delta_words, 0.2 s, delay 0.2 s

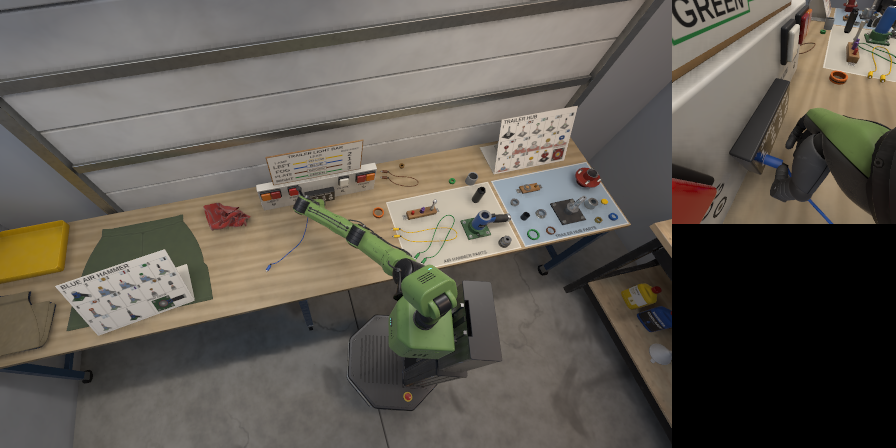R -120 1545 904, -34 87 36, 93 27 24, 17, tips 17 25 106, 17 69 107, 6 44 74, -10 40 66. Base. Camera 1600, 0 89 46, 100 0 0

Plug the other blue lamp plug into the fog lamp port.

R right 11 up 11 near 23 tipaway 3 ccw 4 tipright 2 close 1t500500500i500500500m500500500r500500499 B500500500
